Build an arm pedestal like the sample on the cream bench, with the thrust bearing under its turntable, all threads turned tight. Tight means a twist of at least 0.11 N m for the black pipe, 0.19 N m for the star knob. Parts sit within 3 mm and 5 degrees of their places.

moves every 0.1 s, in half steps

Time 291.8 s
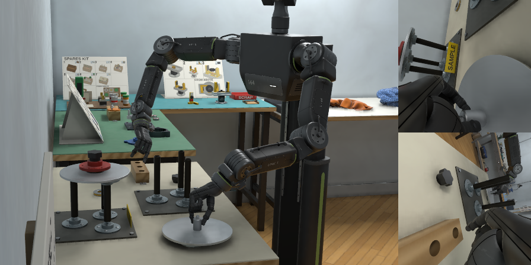C512 R444640781463588472560500420054t512494604i513585605m505536562r491534555l482533550e468542850 L501647638482589457592500461008t517476604i514447605m505463554r492466548l482466544e589597689

L500430511499504503500
L500404520501508502500
R503498501 L498396531500510500500t500477488i505524485m500499499r500499499
L492406544502512499500
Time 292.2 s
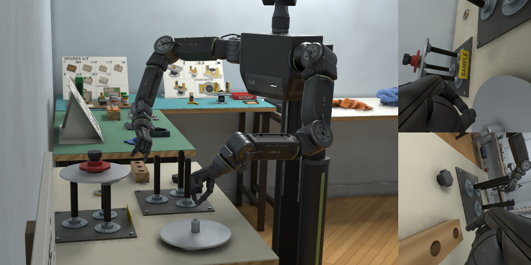C512 R445640781463588471560500420054t512494604i513585605m505536562r491534555l482533550e468542850 L501633641480588457591500458000t521461599i515460601m505463553r492465548l482465543e592596687

L487416557502512499500t491511506i498491504m500501510r500501508l500502507
L490444548t491506505i499494504m500501510
Lt491503504i499497503
L501492513t497498501i500503501
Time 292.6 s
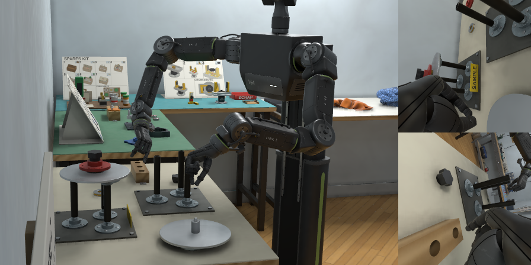C512 R444640781463588472560500420054t512494604i513585605m505536562r491534555l482533550e468542850 L499622648478588458588500453000t513467604i514454606m505464562r492467555l482467550e593595686

L503498503t499496500i500504499
Lt501483493i503518492m500500499r500500499l501500499
Lt503472486i505527485m500500497r500500498l501500498
L503510492500498500500t503480490i504518490m500500498
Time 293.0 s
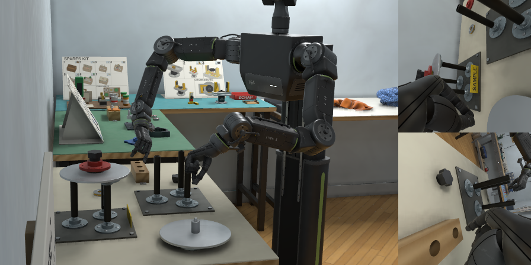C512 R444640781463588472560500420054t512494604i513585605m505536562r491534555l482533550e468542850 L499621649478588459588500453000t511464604i515459605m505463561r492466555l482467549e593595686

L504526479500496500500t502504499i499495500m500501500r499500500l500499500
L506544463500494500500t503526501i498473502m500500502r500500501l500500501
L507558449500492500500t503530501i499469501m500500502
L509564444500492500500r500500501l500500501
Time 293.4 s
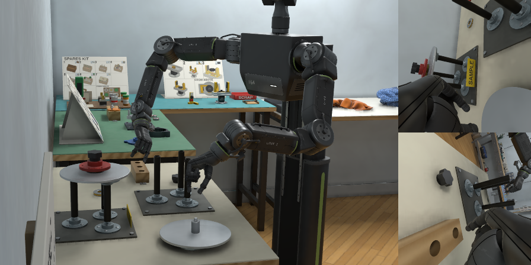C512 R444640781463588472560500420054t512494604i513585605m505536562r491534555l482533550e468542850 L499628643479589458590500456020t512483605i513438607m505463562r492467555l482467549e592595686

L510562446498492501500
L509554453498492501500t500503500
L507546460498492501500
L506532474i499501500
